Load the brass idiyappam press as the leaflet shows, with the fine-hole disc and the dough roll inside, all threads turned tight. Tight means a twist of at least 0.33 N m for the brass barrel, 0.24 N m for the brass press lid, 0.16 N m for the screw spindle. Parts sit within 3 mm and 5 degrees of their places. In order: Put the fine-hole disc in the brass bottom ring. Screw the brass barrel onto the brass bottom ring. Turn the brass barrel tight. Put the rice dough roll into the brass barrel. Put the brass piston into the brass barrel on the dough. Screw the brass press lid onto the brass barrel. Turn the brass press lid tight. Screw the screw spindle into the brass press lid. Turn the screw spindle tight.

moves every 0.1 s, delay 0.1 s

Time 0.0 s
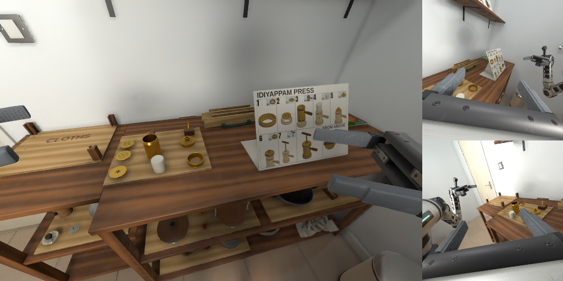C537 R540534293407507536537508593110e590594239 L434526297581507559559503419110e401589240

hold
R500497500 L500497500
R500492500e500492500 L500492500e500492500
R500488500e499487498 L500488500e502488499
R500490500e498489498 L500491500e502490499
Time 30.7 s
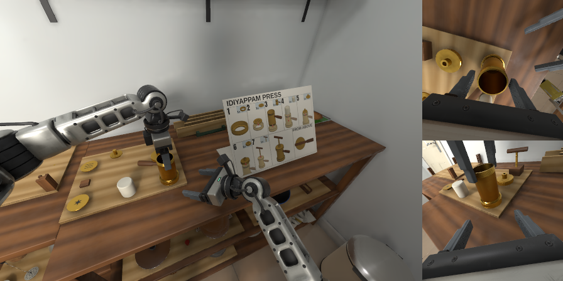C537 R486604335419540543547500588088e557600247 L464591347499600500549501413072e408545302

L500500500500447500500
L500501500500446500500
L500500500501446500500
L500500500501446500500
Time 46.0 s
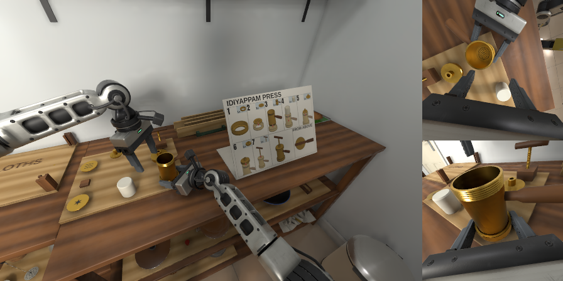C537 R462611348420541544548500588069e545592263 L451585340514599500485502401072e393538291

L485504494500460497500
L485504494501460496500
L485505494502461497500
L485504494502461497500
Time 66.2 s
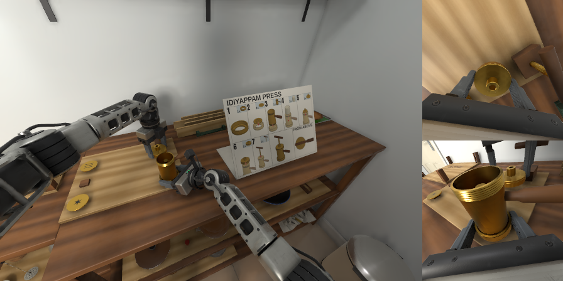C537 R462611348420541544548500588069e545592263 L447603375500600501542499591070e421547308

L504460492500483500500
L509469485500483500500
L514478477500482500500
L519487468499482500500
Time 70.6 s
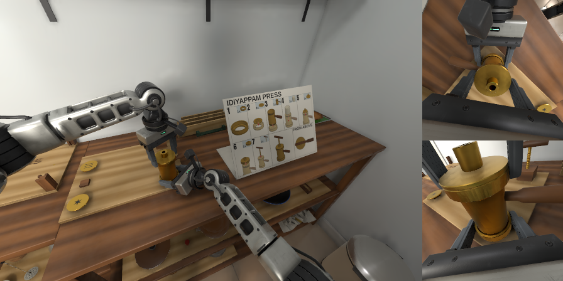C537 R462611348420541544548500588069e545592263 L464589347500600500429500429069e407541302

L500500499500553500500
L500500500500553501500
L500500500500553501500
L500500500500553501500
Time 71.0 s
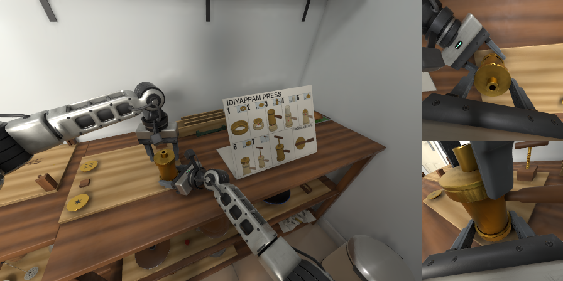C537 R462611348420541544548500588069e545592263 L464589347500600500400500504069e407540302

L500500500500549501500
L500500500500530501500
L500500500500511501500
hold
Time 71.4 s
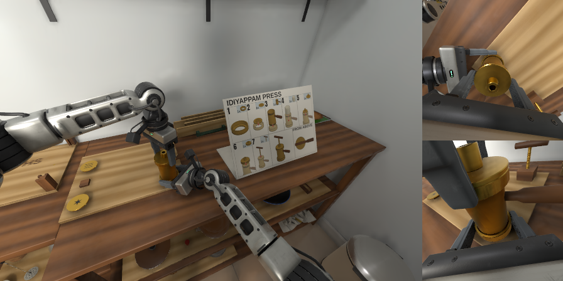C537 R462611348420541544548500588069e545592263 L464589347500600500424500565069e407539302

hold
L500500500501500500511
hold
hold
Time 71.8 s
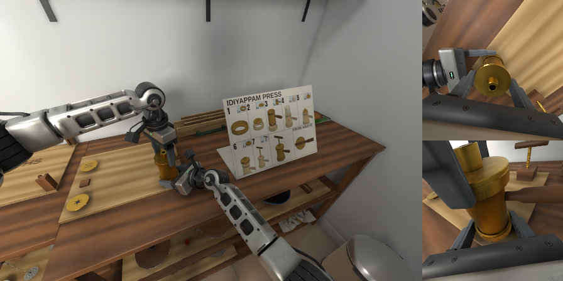C537 R462611348420541544548500588069e545592263 L464589347500600500425500566069e407539302

hold
L500500500500496500500
L500500500500476500500
L500500500500456500500e501498501
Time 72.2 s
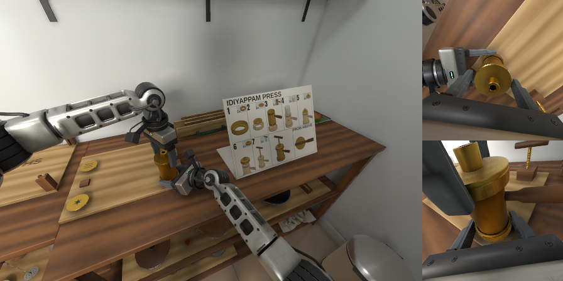C537 R462611348420541544548500588069e545592263 L464589347500600500424500564080e407539302

L500500500500448500500
L500500500500446499500
L500501500500446499500
L500500500500446500500
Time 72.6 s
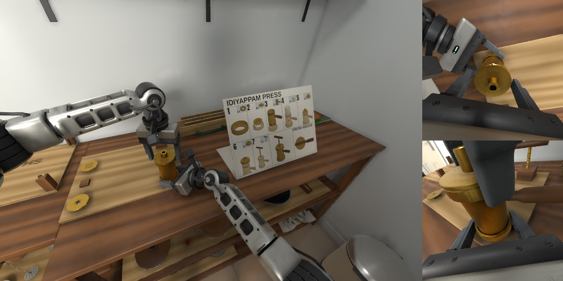C537 R462611348420541544548500588069e545592263 L464589347500600500400500496080e407539302

L500500500500446500500
L500500500500446500500
L500500500500447499500
L500500500500447499500
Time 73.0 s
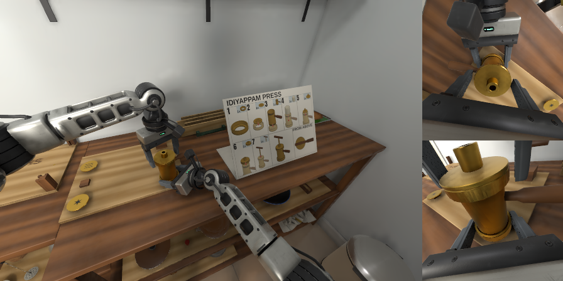C537 R462611348420541544548500588069e545592263 L464589347500600500436500423080e407541302

L500500500500446500500
L500500500500446500500
L500500500500446500500
L500500500500446500500
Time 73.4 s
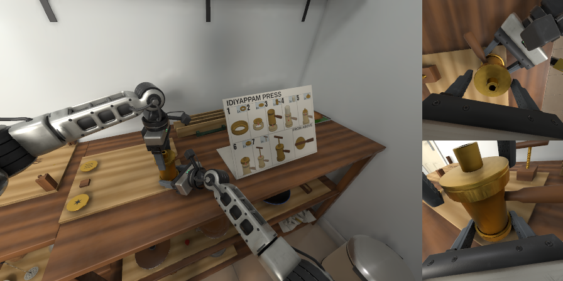C537 R462611348420541544548500588069e545592263 L464589347501600500513500401080e407542302

L500500500501446500500
L500500500501446500500
L500500500500446500500
L500500500500446499500
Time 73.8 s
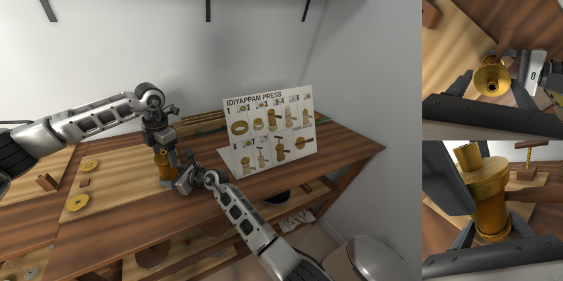C537 R462611348420541544548500588069e545592263 L464589347500600501582501443080e407544302

L500500500500447499500e500500500
L500500500500447500500
L500500500500446500500
L500500500500446500500
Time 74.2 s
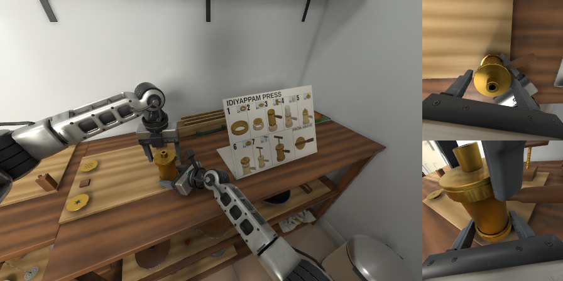C537 R462611348420541544548500588069e545592263 L464589347500600501598500522080e408544302

L500499500500446500500
L500500500500446500500
L500501500500446499500
L500500500500446499500
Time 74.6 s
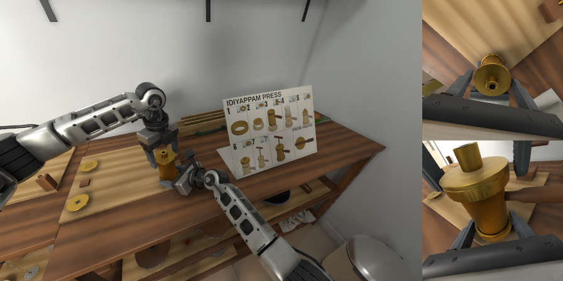C537 R462611348420541544548500588069e545592263 L464589347499600501550500587080e409546302

L499500499500446500500
L500500500500450500500
L500500500500470500500
L500500500500490500500
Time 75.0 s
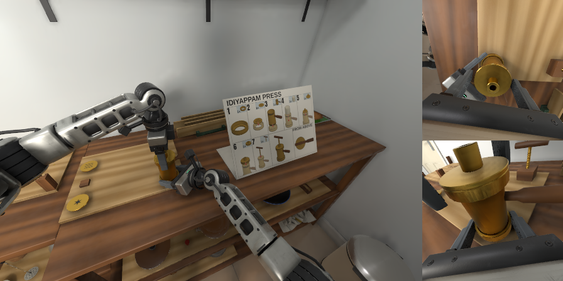C537 R462611348420541544548500588069e545592263 L464589347500600500472499596080e409549301

hold
hold
L500500499500500500460
L500500499500500500460
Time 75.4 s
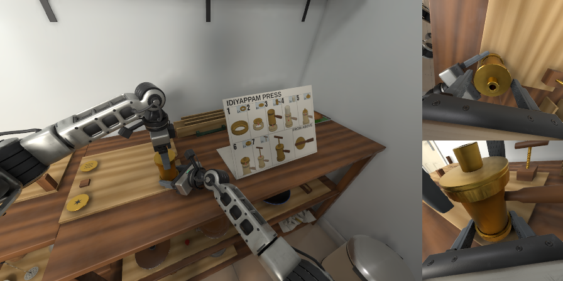C537 R462611348420541544548500588069e545592263 L464589347500600501463499593080e409549301

L500500500500500500460
L500500500500500500490
L500500500500504500490
L500500500500523500490
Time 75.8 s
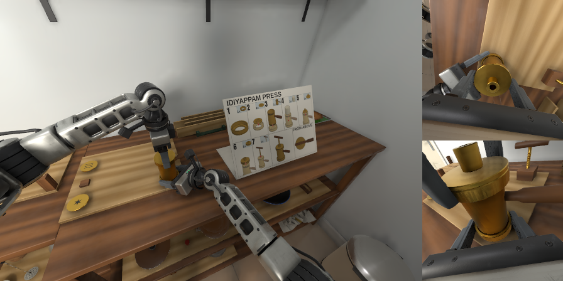C537 R462611348420541544548500588069e545592263 L464589347500600501463499593070e409549301

L500500500500544500500
L500500500500553500500
L500500500500554500500
L500500500500553501500
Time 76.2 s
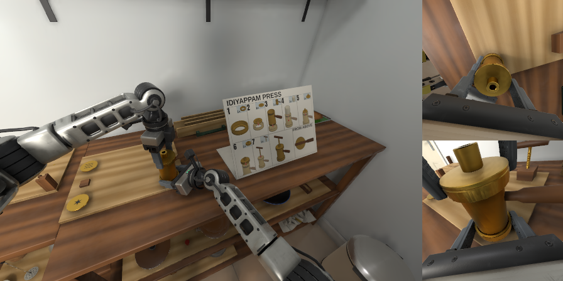C537 R462611348420541544548500588069e545592263 L464589347500600501528499596070e409547301

L500500500500553501500
L500500500499554500500
L500500500499554500500
L500500500500554501500
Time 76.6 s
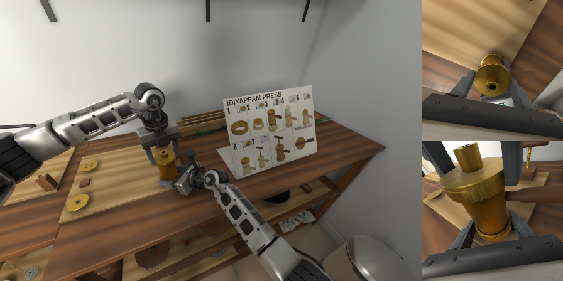C537 R462611348420541544548500588069e545592263 L464589347501600500589499545070e408546301

L500500500500554501500
L500500500500554500500
L500500500500554500500
L500500500500554501500
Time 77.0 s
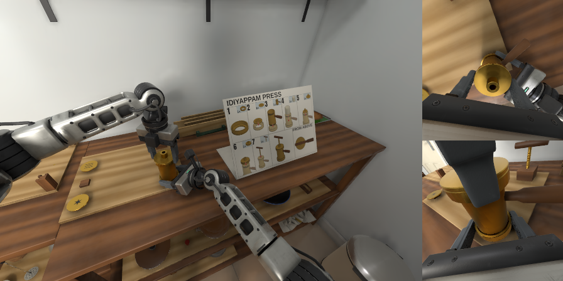C537 R462611348420541544548500588069e545592263 L464590347501600500593499464070e408544302

L500500500500554501500
L500500500500554500500
L501500500500554500500
L501500500500554500500
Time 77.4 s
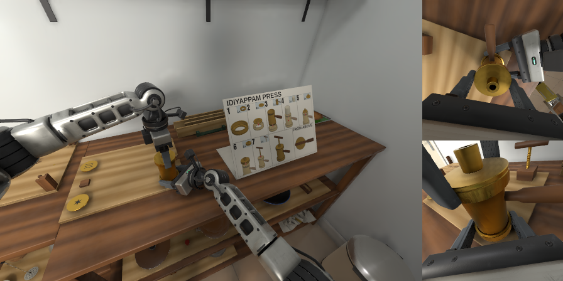C537 R462611348420541544548500588069e545592263 L464590347500600499537499407070e408543302

L501500500500554500500
L501500500500554500500
L501500500500554500500
L501500500500554500500
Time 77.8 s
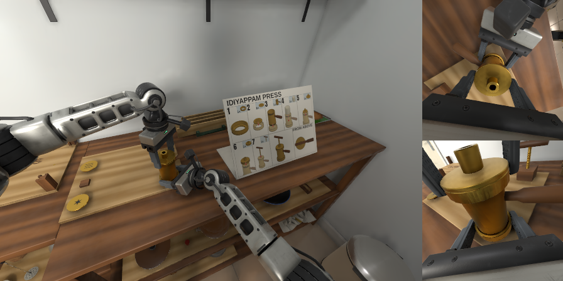C537 R462611348420541544548500588069e545592263 L464590347499600500456500410070e408541302

L501500500500554500500
L501500500499554500500
L501500500499554500500
L501500499500554500500
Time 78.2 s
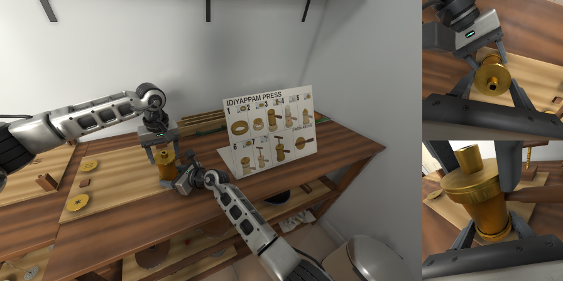C537 R462611348420541544548500588069e545592263 L464590347499600500404499472070e407540302

L500500499500554500500
L500500500499554500500
L500500500499550500500
L500500500500531500500
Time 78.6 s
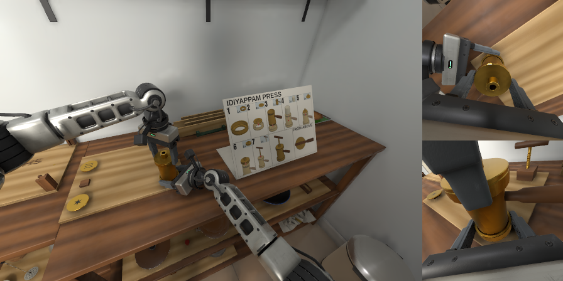C537 R462611348420541544548500588069e545592263 L464590347500600500414500551070e407540302

L500500500500511500500
hold
hold
L500500500500500500511
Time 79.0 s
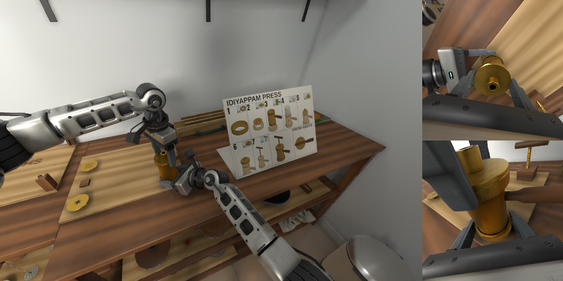C537 R462611348420541544548500588069e545592263 L464590347500600500425500566070e407539302

hold
hold
hold
L500500500500496500500
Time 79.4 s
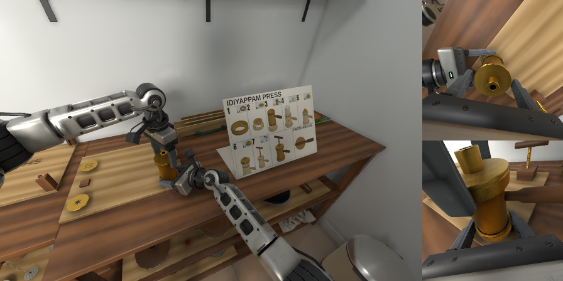C537 R462611348420541544548500588069e545592263 L464590347500600500425500566081e407539302

L500500500500477500500
L500500499500456500500
L500499499500447500500
L500499500501446500500e499497500
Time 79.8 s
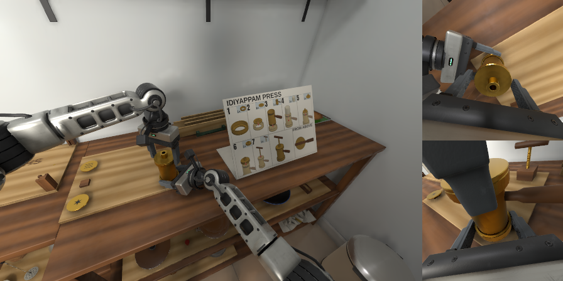C537 R462611348420541544548500588069e545592263 L464590347500600500403500526081e407540302

L500500500501447500500
L500500500500447500500
L500500500500446499500
L500500500500446499500
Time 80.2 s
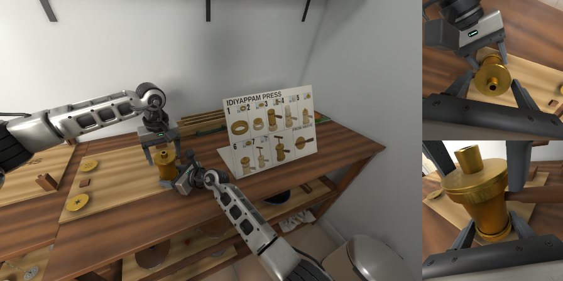C537 R462611348420541544548500588069e545592263 L464589347500600500415500447081e407539302

L499500500500446500500
L500500500500446500500
L501500500500446500500
L500500500500446500500
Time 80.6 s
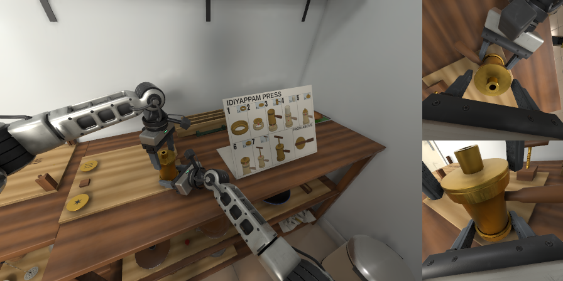C537 R462611348420541544548500588069e545592263 L464589347500600500482500402081e407541302

L500500500501446500500
L500500500501447500500
L500500500500447499500
L500500500500446499500
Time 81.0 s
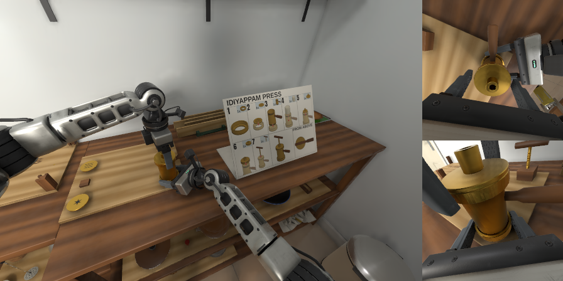C537 R462611348420541544548500588069e545592263 L464589347500600500560500420081e407542302

L500500500500446500500
L500500500500446500500
L500500500500446500500
L500500500500446500500
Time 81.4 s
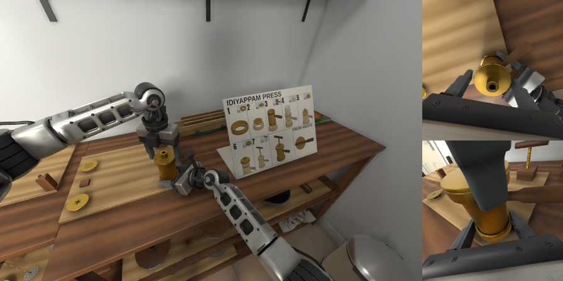C537 R462611348420541544548500588069e545592263 L464589347501600501600500491081e408544302

L500500500500446500500
L500500500500446500500
L500501500500447500500
L500500500500447500500
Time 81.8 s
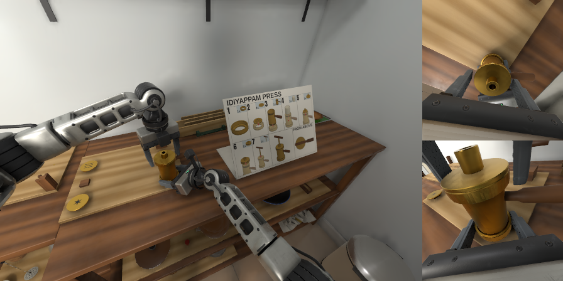C537 R462611348420541544548500588069e545592263 L464589347500600501574500567081e408546302

L500500500500446500500
L500500500500446500500
L500500500500446500500
L500500500500450500500e500500500
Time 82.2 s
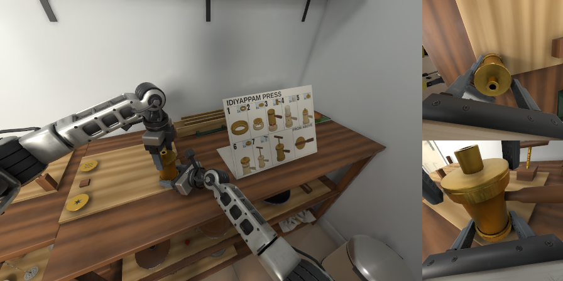C537 R462611348420541544548500588069e545592263 L464589347500600500500500600081e409548302

L500500500500469500500
hold
hold
hold
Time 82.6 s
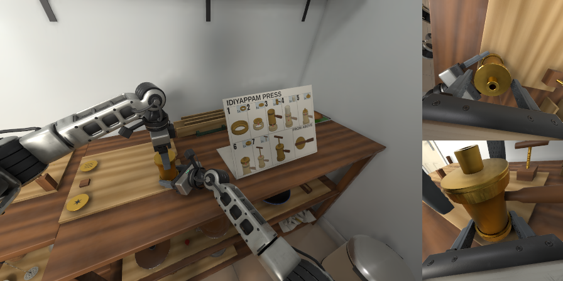C537 R462610348420541544548500588069e545592263 L464589347500600500463500593081e409548302

L500500499500500500460
L500500500500500500460
L500500500500500500460
L500500500500500500490
L500500500500512500490
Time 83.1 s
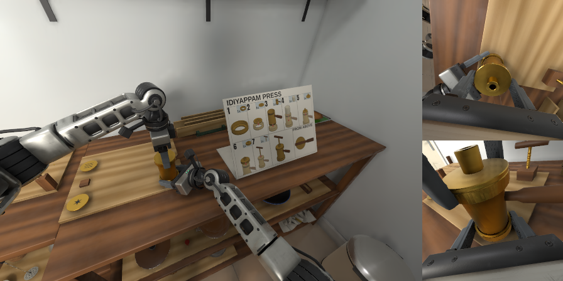C537 R462610348420541544548500588069e545592263 L464589347500600500463500593070e409548302

L500500500500534500490
L500500500500550500500
L500500500500554500500
L500500500500554500500
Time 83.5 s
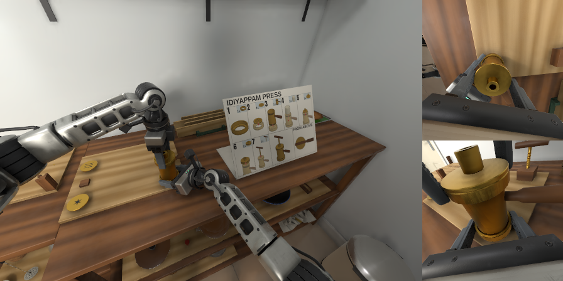C537 R462610348420541544548500588069e545592263 L464589347500600500508500600070e409547302

L500500500500554500500
L500500500500554500500
L500500500500553501500
L500500500500553501500
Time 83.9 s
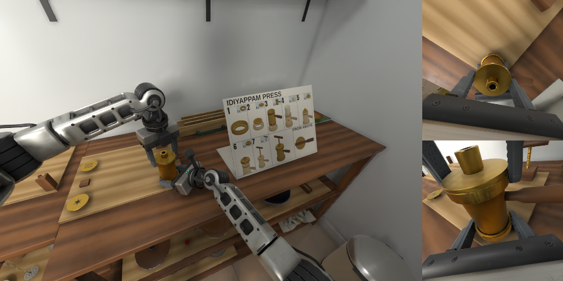C537 R462610348420541544548500588069e545592263 L464590347500600501579499562070e408545302

L500500500500554500500
L500500500500554500500
L500500500500554501500
L500500500500554501500
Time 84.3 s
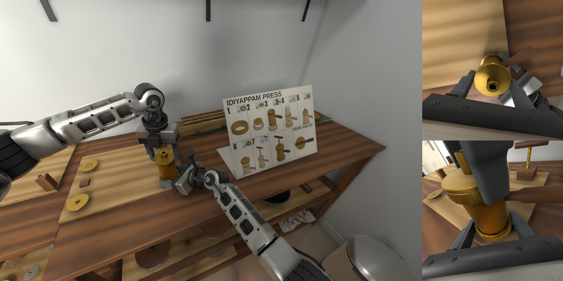C537 R462610348420541544548500588069e545592263 L464590347501600501599499484070e407544301

L500500500500554501500
L500500500500554501500
L500500500500554501500
L500500500501554500500
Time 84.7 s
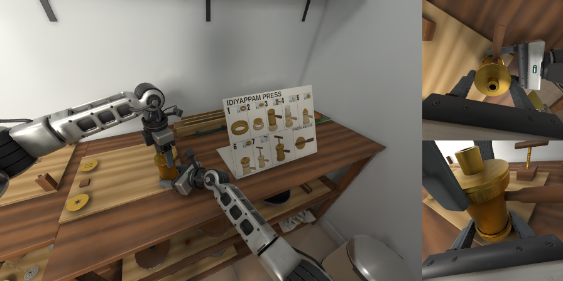C537 R462610348420541544548500588069e545592263 L464590347501600500555500416070e407542302

L500500500501554500500
L500500500500554500500
L500500500500554500500
L501500500501554500500
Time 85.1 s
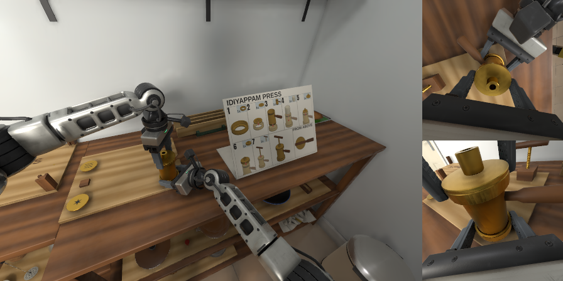C537 R462610348420541544548500588069e545592263 L463590347501600499475500403070e407541302

L501500500501554500500
L501500500500554500500
L500500500500554500500
L500500500500554500500
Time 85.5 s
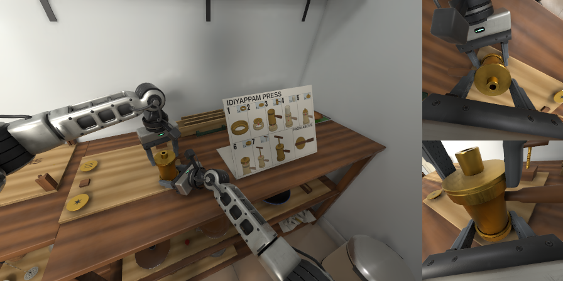C537 R462610348420541544548500588069e545592263 L464590347500600500412500453070e407540302

L500500500500554500500
L500500500500554500500
L500500500500554501500
L500500500500541501500
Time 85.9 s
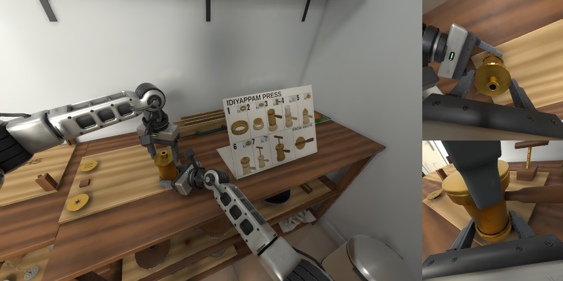C537 R462610348420541544548500588069e545592263 L464590347500600500406500533070e407539302

L500500500500519500500
L500500500500505500500
hold
hold
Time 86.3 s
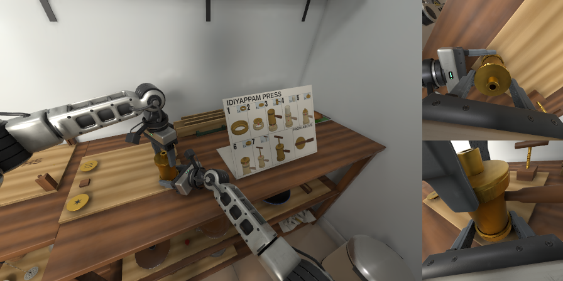C537 R462610348420541544548500588069e545592263 L464590347500600500425500566070e407539302

L500499500500500501510
hold
hold
hold
